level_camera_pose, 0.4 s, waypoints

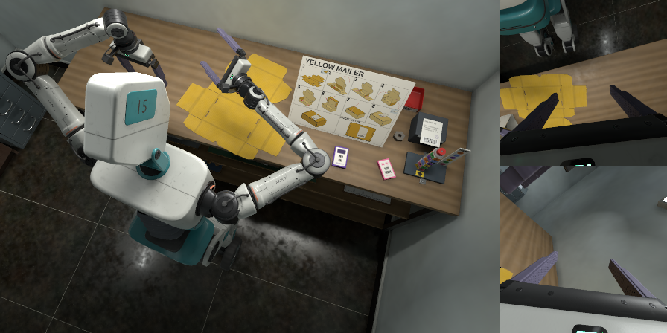R -172 903 777, -59 -1 81, 54 -75 38, 128. L -412 942 685, 0 100 0, -91 0 41, 128. Base. Camera 2035, -4 94 33, 100 4 0
R457726444441499581554425538128 L397735421500600500409500541128 B500500500

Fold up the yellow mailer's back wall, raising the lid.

R445721422416492554507400496128
